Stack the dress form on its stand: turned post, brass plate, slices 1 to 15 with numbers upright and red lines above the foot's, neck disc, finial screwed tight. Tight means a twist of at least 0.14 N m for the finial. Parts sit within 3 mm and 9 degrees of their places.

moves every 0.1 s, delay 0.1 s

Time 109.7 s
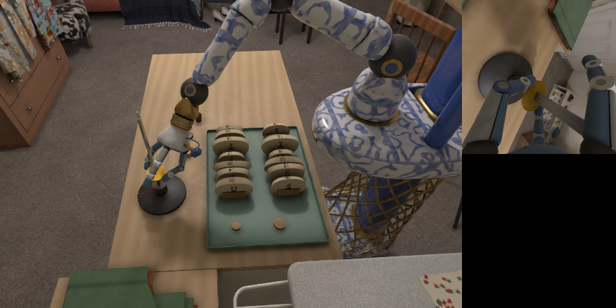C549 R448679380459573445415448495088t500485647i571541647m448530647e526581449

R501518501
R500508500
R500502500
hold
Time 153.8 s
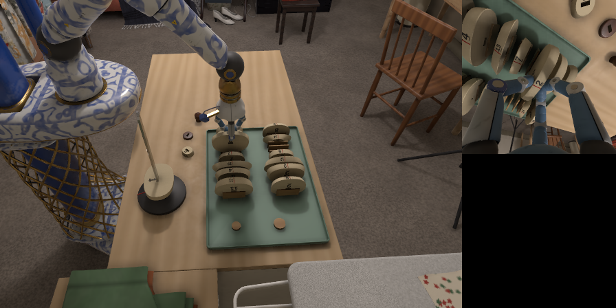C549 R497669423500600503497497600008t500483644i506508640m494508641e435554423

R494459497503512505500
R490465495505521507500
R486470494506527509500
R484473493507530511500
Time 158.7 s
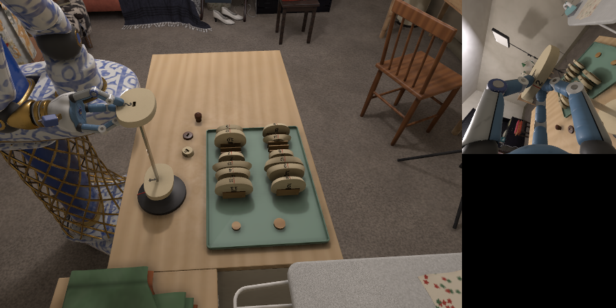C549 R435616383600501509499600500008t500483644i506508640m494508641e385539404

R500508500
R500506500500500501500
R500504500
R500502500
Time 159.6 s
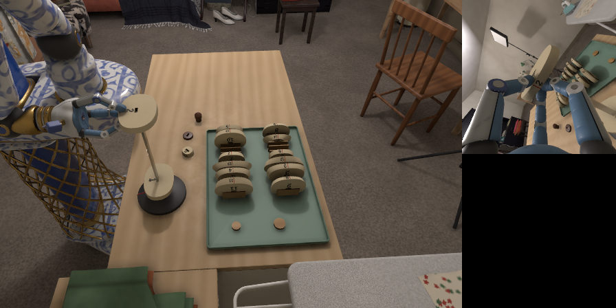C549 R435619383600502509498600500008t500483644i506508640m494508641e385541401

R500515500
R500525500
R500536500
R500545500
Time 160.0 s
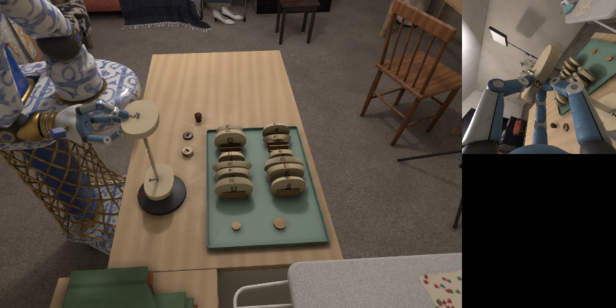C549 R435630383600501509499600500008t500483644i506508640m494508641e386550391

R500549500
R500551501
R500551501
R500550500
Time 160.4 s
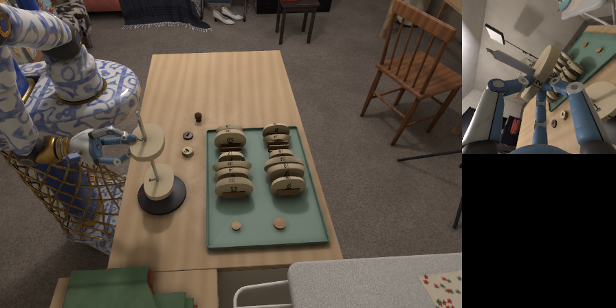C549 R435652383600501510499600500008t500483644i506508640m494508641e387571376

R500549500
R500546500
R500538501
R500528500
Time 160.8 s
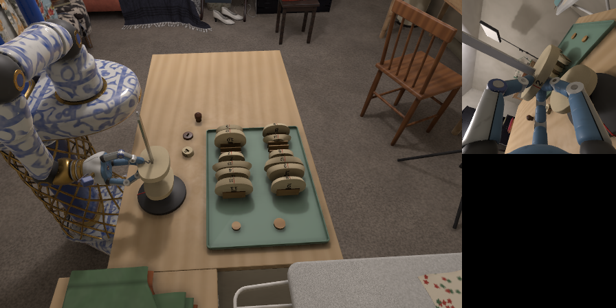C549 R435672383599501510499600501008t500483644i506508640m494508641e387591369

R500516500
R500507500
R500502500
hold
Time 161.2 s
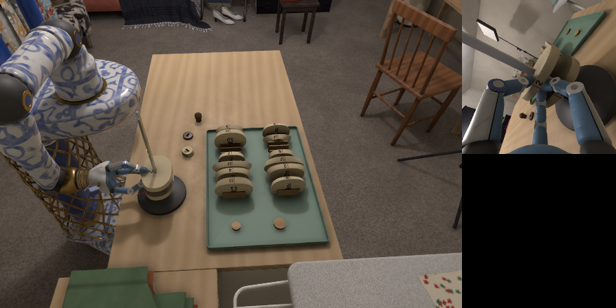C549 R435676383600501510499600500008t500483644i506508640m494508641e387596368

hold
Rt500521488i483486486m518486485
Rt500508497i494495496m507495496
Rt500499500i501500500m499500500
Rt500499500i501501500m499501500
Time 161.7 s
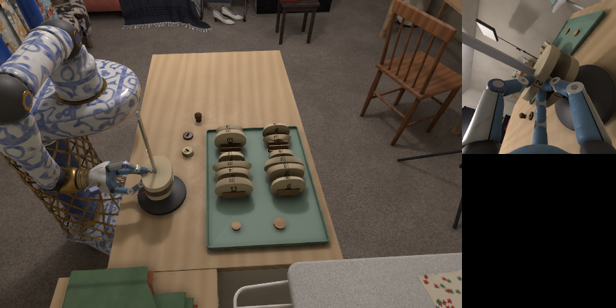C549 R435676383600502510498600500009t500482645i506508641m494508641e387595368

Rt500499499i501501500m499501500
Rt500499499i501501500m498501500
Rt500497499i503501500m497501500
Ri504501500m496501500
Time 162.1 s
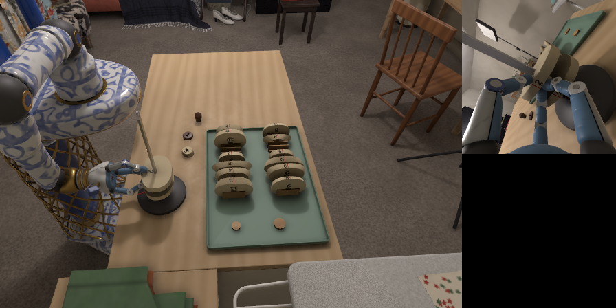C549 R435676383600502510498600500015t500479645i508510641m492510641e387595368

hold
Rt500501500i501500500m499500500
hold
R498500500
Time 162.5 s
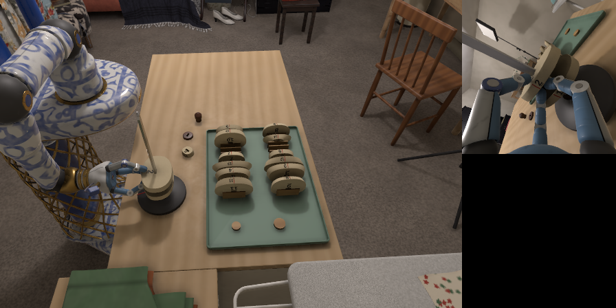C549 R435676383600502510498600500018t500478644i511511641m489511641e387595368

R494500500
R489500499e485500499
R485500498e476499499
R481498496498498500500e479497500
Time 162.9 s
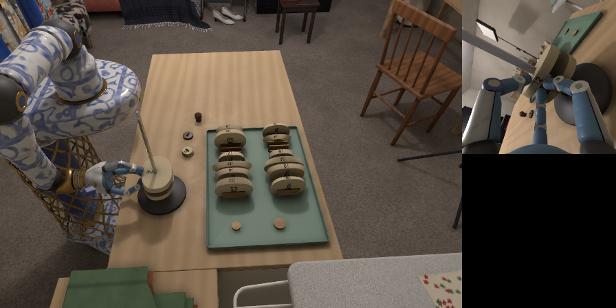C549 R431676383600502509498600500018t500478644i510511641m490511641e381595368

R480495493495496500500i503501501m497501501e488494501
R487490487490490500500t500497501i507502503m493502503
R496484481484484500500t500496502i510502505m490502505
R506480476479479500500t500496502i509502504m491502504
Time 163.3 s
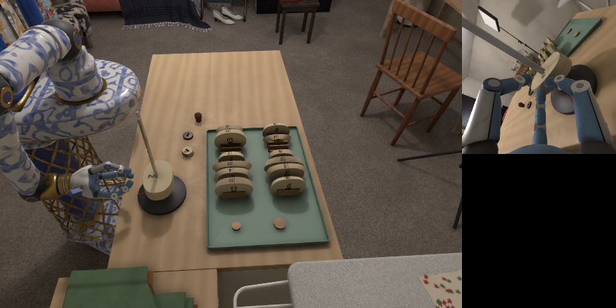C549 R425672378597504523499599485026t500476645i516512644m484512644e380590369

R511478474476477499500m494501502
R514478475475476498500i504501501m496501501
R515478476476476497500t500499500
R516479478476476496500
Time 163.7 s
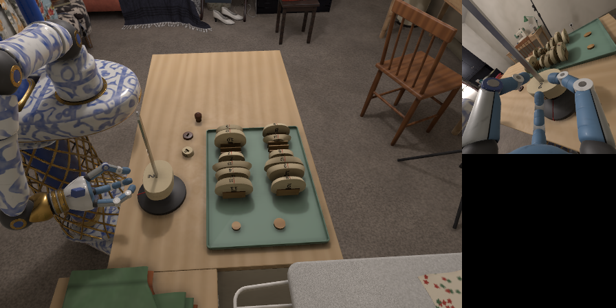C549 R431662366581518556516585449036t500474646i522513646m477513646e388581372

R517480480476477495500
R519481482476476494500
R520482485477476494500
R522485487477476493500
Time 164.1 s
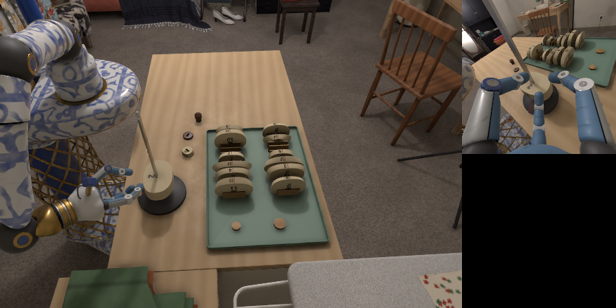C549 R438655359559536573545560434037t500473646i523513646m477513646e397579375

R523486489478475492500
R524487492478475492500
R525489494479475492500
R527490497479474491500
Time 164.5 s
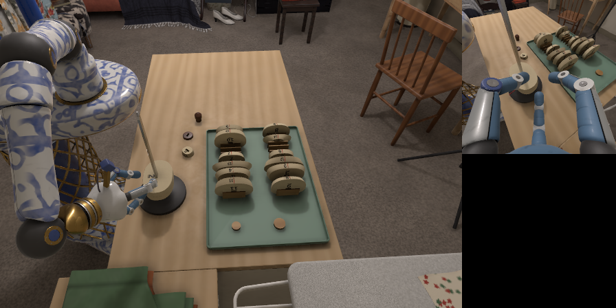C549 R447650356537552577572535441037t500473646i523513646m477513646e406579377

R529492500480474490500
R531494503481474490500
R532496505481473490500
R534497507481473490500
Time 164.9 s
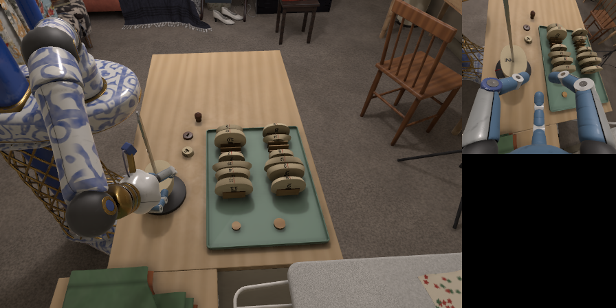C549 R459648356516570569595509469037t500473646i523513646m477513646e416578382

R535498510481473490500
R537500513482472490500
R538501515482472489500
R539503516483472489500
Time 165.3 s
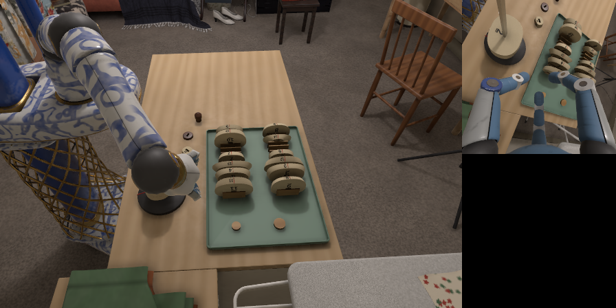C549 R475649361503585552599490512037t500473646i523513646m477513646e426574391

R540504518483472490500
R542506521483472490500
R543507523484472489500
R544508525484471489500
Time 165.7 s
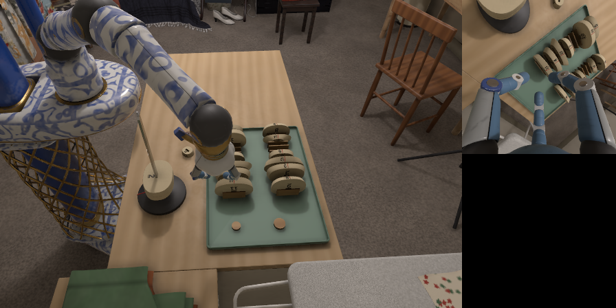C549 R495652370499596527578483560037t500473646i523513646m477513646e435570402

R545510526484471489500e518492530
R546510527484472488500
R546511528484472488500
R547512529484472488500
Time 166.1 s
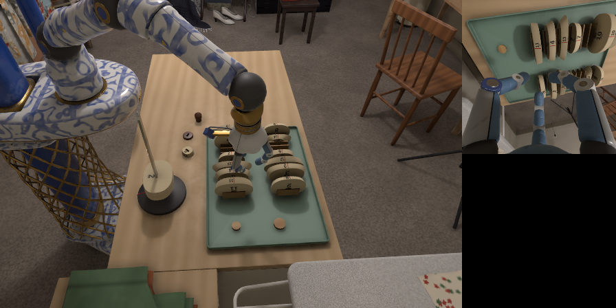C549 R516657381509599506542491591037t500473646i523513646m477513646e442569414

R548514530484472488500
R544516529485474489500
R540518526487476490500
R529521519490483492500
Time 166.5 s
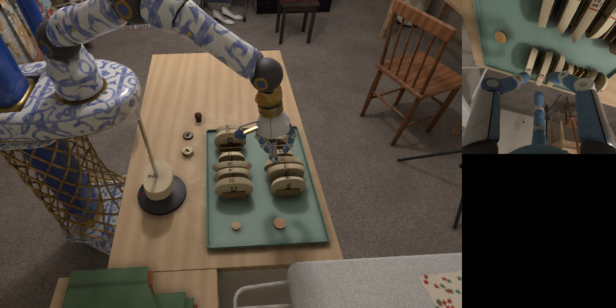C549 R533663392522597493507505600037t500473646i523513646m477513646e448572423

R517522510494490495500
R506517503
R502511501
R499505500500500499500
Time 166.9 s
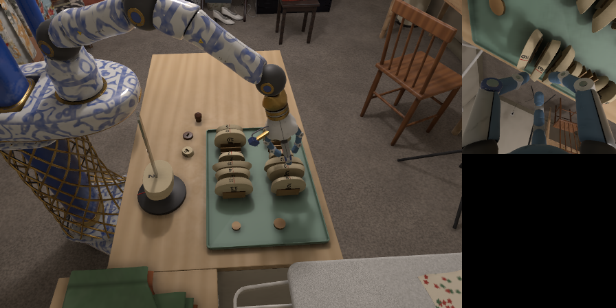C549 R538671395527596490498511599037t500473646i523513646m477513646e451576424

hold
hold
hold
R500505500
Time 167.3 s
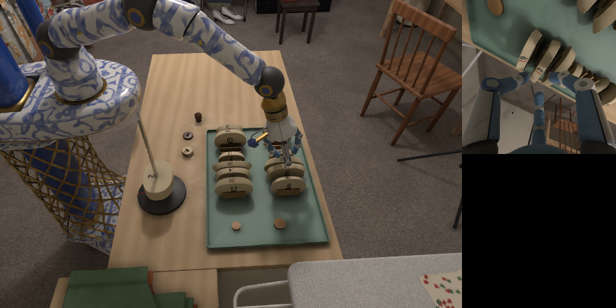C549 R538671395528596490498511599037t500473646i523513646m477513646e451576424

R500509499501501499500
R500514499
R499517499501500499500
R500518500
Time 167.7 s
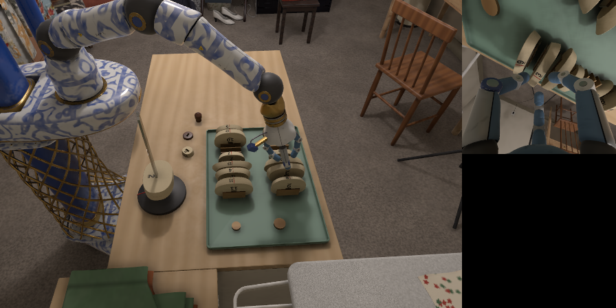C549 R538678394528595492499509600037t500473646i523513646m477513646e452579423

R500516500
R500511500
R500507500
hold
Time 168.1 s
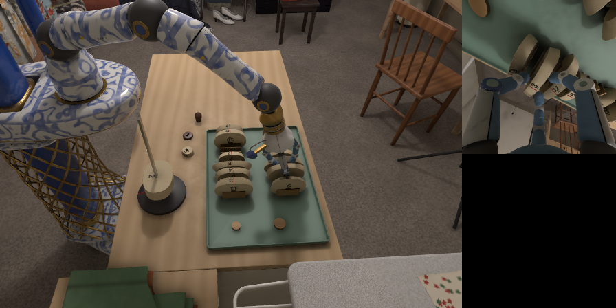C549 R538682394529595492499509600037t500473646i523513646m477513646e453582422

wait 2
Rt500502500i499499500m502499500
Rt500508500i494496500m507496500
Rt500504500i498499500m502499500
Rt500508497i489494496m511494495
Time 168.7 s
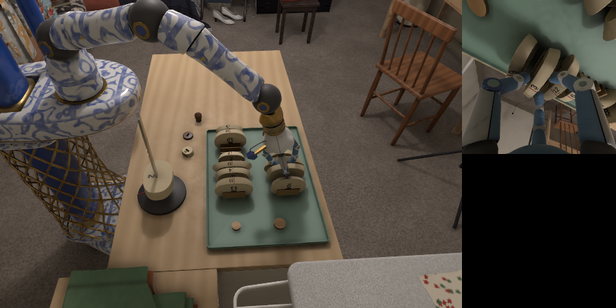C549 R538682394529595492499509600029t500478646i520512646m480512647e453582422

Rt500501500i499500500m501499500
Rt500499501i498498501m502498501
Rt500498501i504502502
Rm503498501
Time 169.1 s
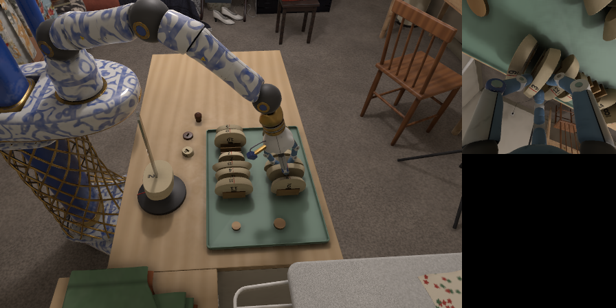C549 R538682394529595492499509600025t500478647i517510646m483510646e453582422

Rt500512495i486492493m513492493
Rt500524488i471483481m527484481
R499499500t500532481i464479470m534480469
R500495500t500530481i474481476m527480474
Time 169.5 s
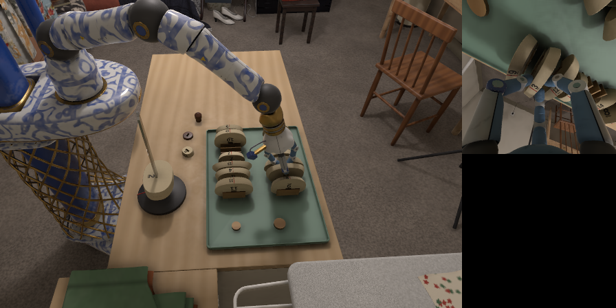C549 R538682394529595492499509600009t500482645i506508642m494508642e453582422

R500488500t500530482i476482478m525481476
R500476500t500528483m524481477
R499464499501501501500
R496457498503505502500i477482479
